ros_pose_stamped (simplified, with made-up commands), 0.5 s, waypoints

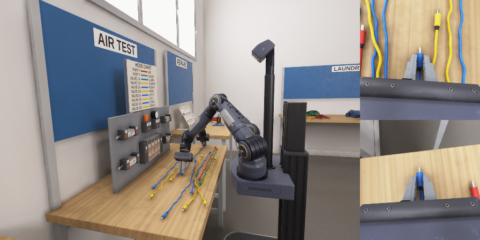R 456 -575 22, -2 -57 -82, -100 3 1, 12. L 469 113 21, 2 58 -82, 100 -3 0, 12. Base. Camera 98 1299 511, 30 -95 -14, -96 -29 -3
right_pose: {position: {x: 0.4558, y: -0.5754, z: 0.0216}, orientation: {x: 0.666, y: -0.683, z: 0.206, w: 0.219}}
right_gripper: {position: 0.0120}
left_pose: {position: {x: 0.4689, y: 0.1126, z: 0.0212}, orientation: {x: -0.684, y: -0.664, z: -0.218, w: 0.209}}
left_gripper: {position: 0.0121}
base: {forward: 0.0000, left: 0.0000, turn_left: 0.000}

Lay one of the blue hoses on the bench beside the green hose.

right_pose: {position: {x: 0.4051, y: -0.5242, z: 0.0610}, orientation: {x: 0.669, y: -0.680, z: 0.208, w: 0.216}}
right_gripper: {position: 0.0002}
left_pose: {position: {x: 0.4137, y: 0.1599, z: 0.0600}, orientation: {x: -0.683, y: -0.666, z: -0.217, w: 0.208}}
left_gripper: {position: 0.0000}
base: {forward: -0.0001, left: 0.0000, turn_left: 0.000}
